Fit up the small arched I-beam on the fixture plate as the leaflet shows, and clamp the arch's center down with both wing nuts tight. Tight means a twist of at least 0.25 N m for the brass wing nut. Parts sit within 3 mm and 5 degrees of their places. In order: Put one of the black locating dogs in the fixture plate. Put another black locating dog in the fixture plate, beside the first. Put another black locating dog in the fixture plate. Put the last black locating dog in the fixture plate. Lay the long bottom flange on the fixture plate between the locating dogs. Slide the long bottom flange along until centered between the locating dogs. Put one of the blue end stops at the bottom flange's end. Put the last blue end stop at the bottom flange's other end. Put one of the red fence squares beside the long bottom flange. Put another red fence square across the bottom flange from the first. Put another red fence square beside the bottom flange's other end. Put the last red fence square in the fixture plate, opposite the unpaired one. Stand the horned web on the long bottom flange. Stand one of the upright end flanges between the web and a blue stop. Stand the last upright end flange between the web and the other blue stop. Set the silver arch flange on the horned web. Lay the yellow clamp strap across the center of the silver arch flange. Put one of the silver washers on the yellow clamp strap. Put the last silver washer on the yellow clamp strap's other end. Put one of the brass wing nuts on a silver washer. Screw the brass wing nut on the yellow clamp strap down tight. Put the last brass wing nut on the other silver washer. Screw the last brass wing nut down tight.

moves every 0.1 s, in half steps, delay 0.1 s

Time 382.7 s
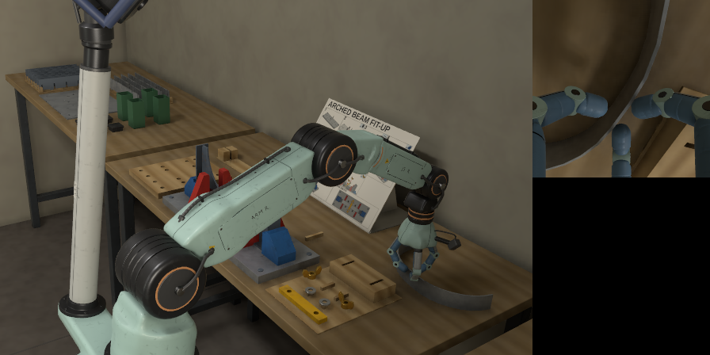C523 R594694584499600500409499459022t500479633i516509632m484509633e530600536

R500512500t500504500i496498500m504497500
Rt500504500i496497500m505497500
Rt500504500i496497500m500500499
Rt500505500i495497500
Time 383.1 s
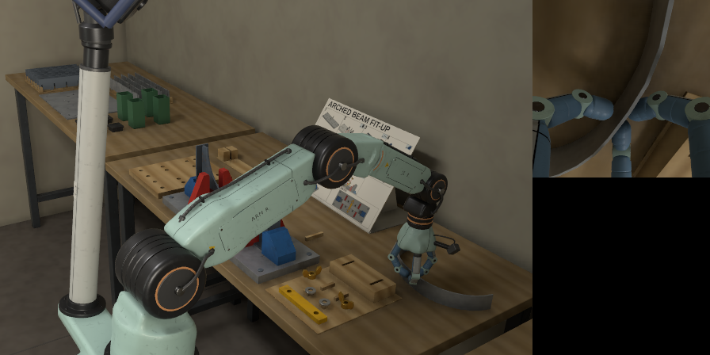C523 R594696584499600500409499459012t500484633i512507633m489506633e530601536

Rt500505500i495497500
Rt500505500i495497499
Rt500505500i495496499
Rt500504497i493495495m505497497
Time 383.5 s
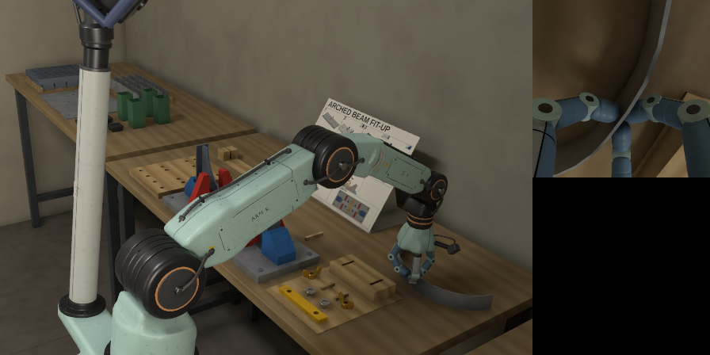C523 R594696584499600500409499459006t500489633i507505634m488507632e530601536

Rt500511490i485490484m515491488
Rt500517484i478485473m522487479
Rt500518484i479485474m521487479
Rt500519484i478484474m522487478
Ri479484475
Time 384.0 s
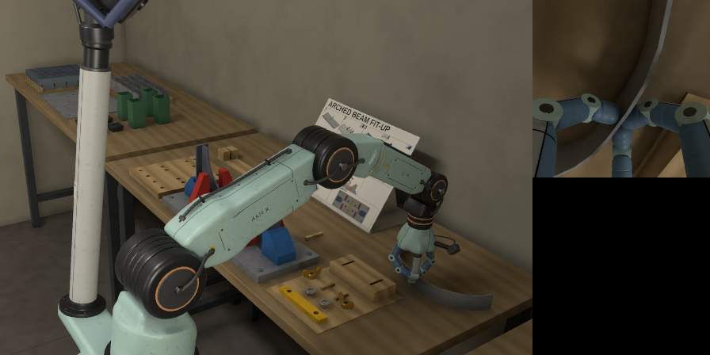C523 R594696584499600500409499459001t500491632i503505631m492506631e530601536

hold
R500496500
R500486500
R500472500
R500458500
R500448500
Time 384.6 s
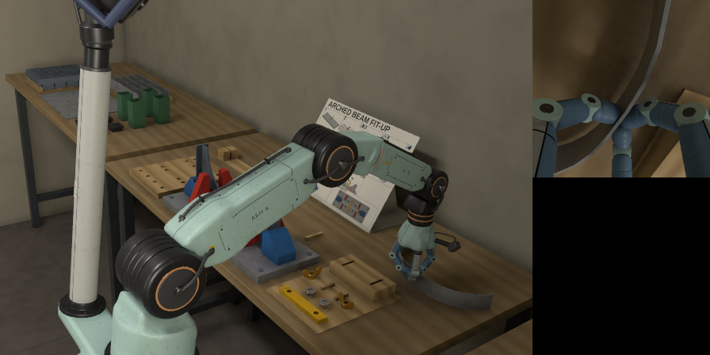C523 R594694584499600500409499459001t500491632i503505631m492505631e530600536

R500452500
R500462500
R500480500
hold
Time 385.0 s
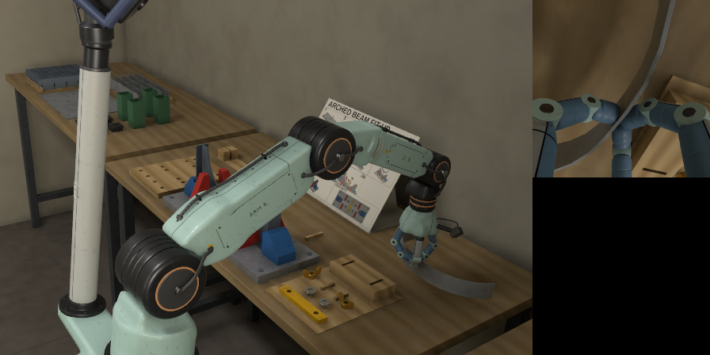C523 R594685584499600500409499459001t500491632i503505631m492505631e528596535

R500498500
hold
R498496500
R489492506501500496500
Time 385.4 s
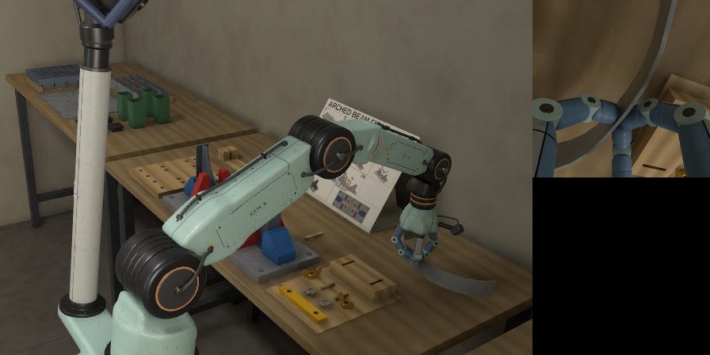C523 R594684584499600500409498459001t500490632i503505631m492505631e528596535

R477484516503500493500
R459476530504500491500
R444470541506498487500
R430466549507498481500
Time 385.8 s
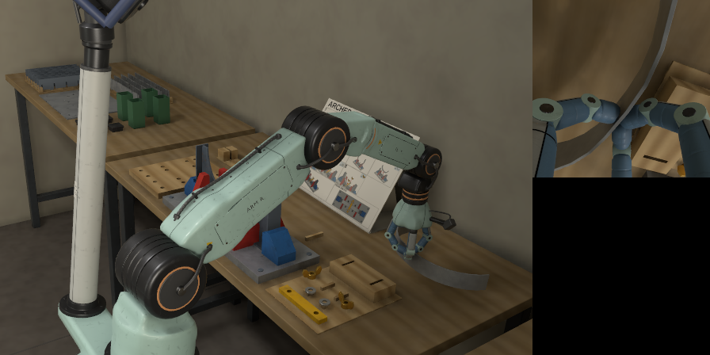C523 R589681587502600501409502459001t500490632i503505631m492505631e524590535

R419464557508496478500
R415466560510496476500
R418470562513496473500
R418470564515496471500
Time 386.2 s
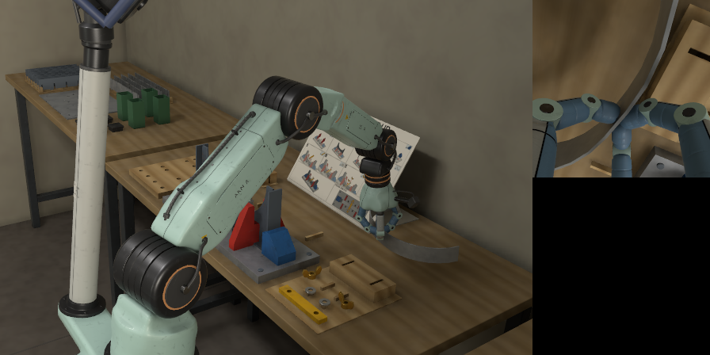C523 R574675600518598507412519457001t500491632i503505631m492505631e510576537

R418468564515494471500
R418466564513494471500
R422466563513496471500
R422464565515496473500
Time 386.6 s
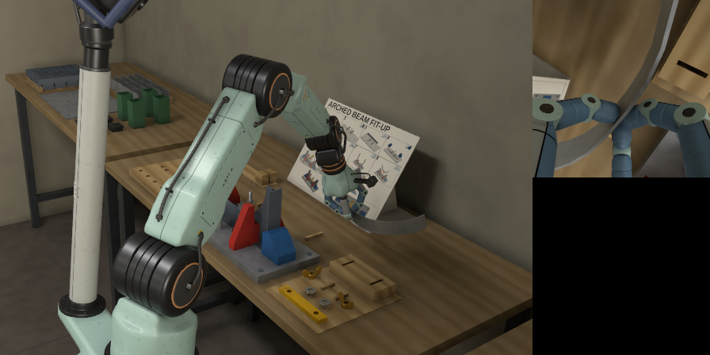C523 R559669612536592516419540457001t500491632i503505631m492505631e496568538

R422462563515494473500
R423462559515494471500
R423464557515496469500
R420468551517496469500
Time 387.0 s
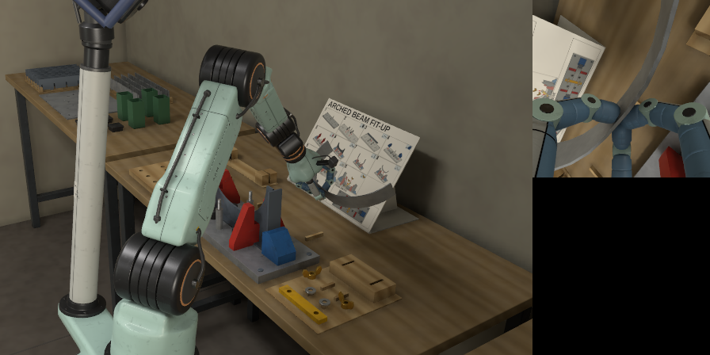C523 R541660628556577529433563460001t500491632i503505631m492505631e485565540

R413472548518496466500
R408478541520494462500
R403484538523494459500
R402492530525494459500
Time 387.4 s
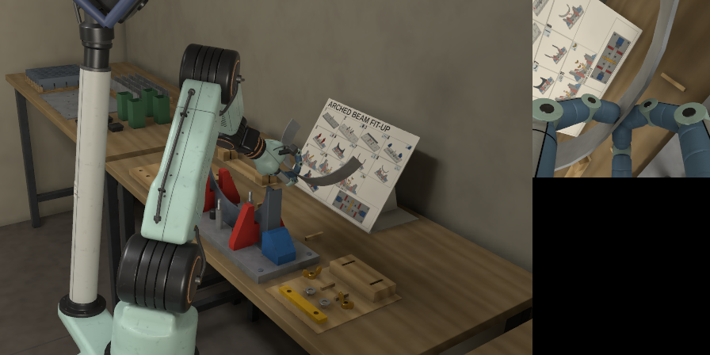C523 R523653639573556539453582468001t500491632i503505631m492505631e474566545

R399500524525492457500
R402508518527492457500t500519484i479483473
R405514513527494459500i479484475
R416518509526494463500
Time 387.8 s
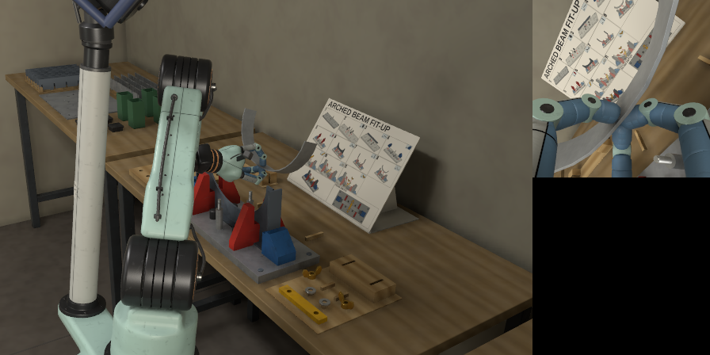C523 R501652646583523551484597484001t500491632i503505631m492506631e461574555

R434518506523494467500
R458516504516496475500
R478514502511498482500
R492508499
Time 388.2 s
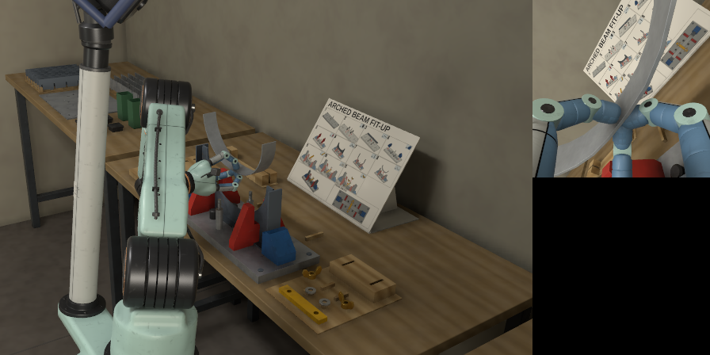C523 R486655647583494556508600499001t500491632i503506631m492506631e451588565

R498502498
hold
hold
hold
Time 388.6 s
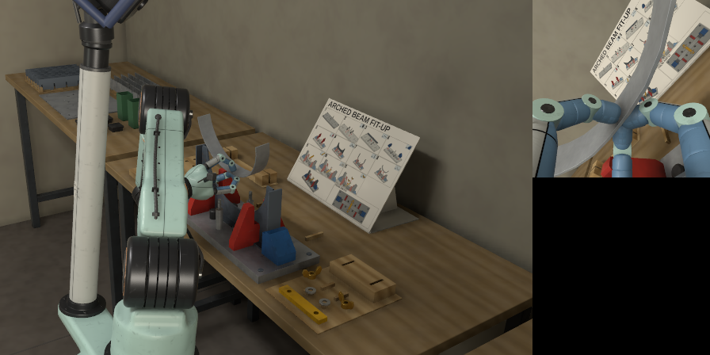C523 R485656647582489556512599502001t500491632i503506631m492506631e450591566

R500510498499500504500
R500522498497500509500
R500530498498498511500
R499534496496498511500
R499532496496500511500
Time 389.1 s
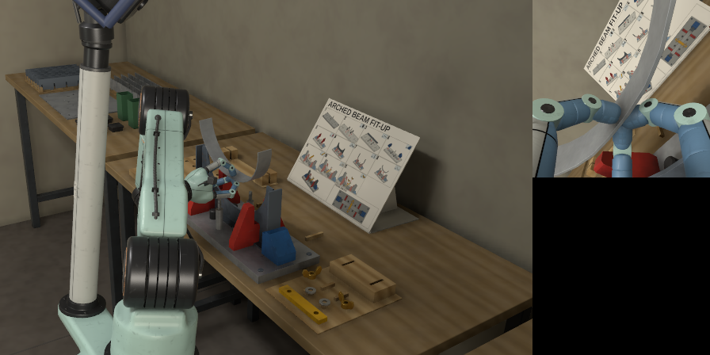C523 R485660647582494557507600501001t500491632i503506631m492506631e450592567

R500524498498500511500
R500512498
R500504498498500502500
hold
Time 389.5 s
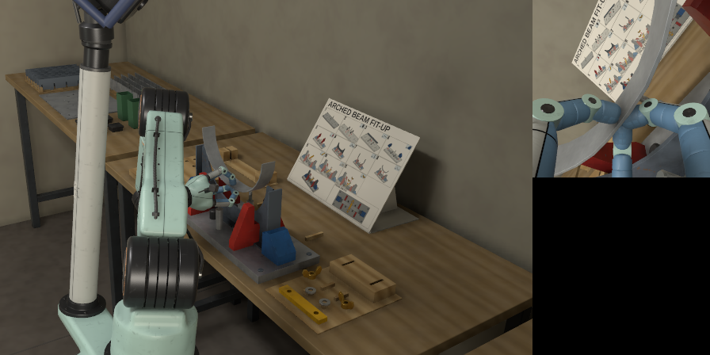C523 R485666647582500557500600499001t500491632i503506631m492506631e450593567

hold
R500506500
R500516500502500498500
R500522500
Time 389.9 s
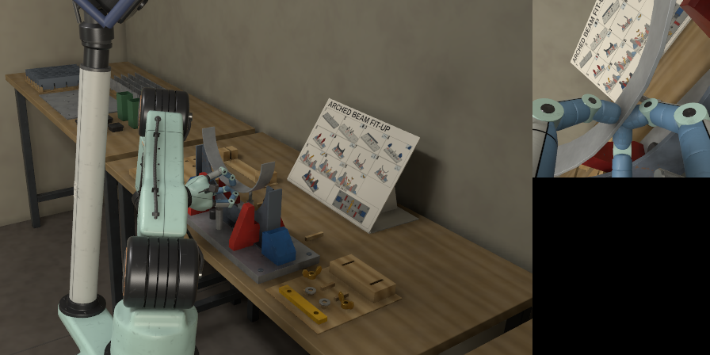C523 R485667647582501557500600498001t500491632i503506631m492506631e450593567

R500524500
R500524500
R500524500
R500522500
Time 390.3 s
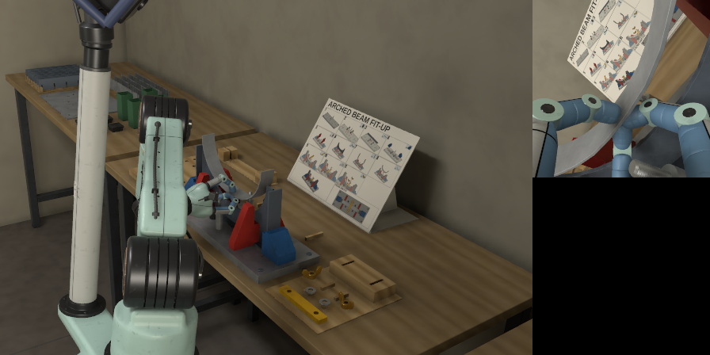C523 R485672647582500557501600499001t500491632i503506631m492506631e449598569

R500520500498500502500
R500520498497500505500
R500516498495500507500
R500514500495500507500
